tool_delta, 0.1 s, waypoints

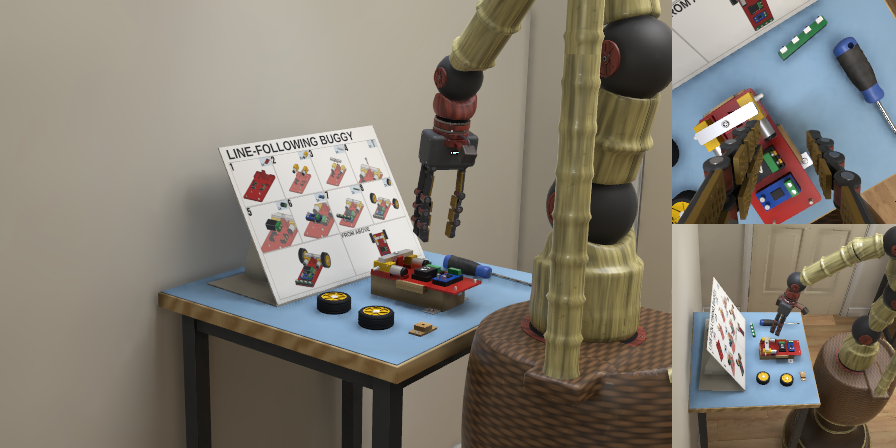R 185 410 1655, -9 99 14, 94 4 33, 46. Camera 534, 0 24 97, 100 -1 0

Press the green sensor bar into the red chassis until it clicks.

R600523546493492583484
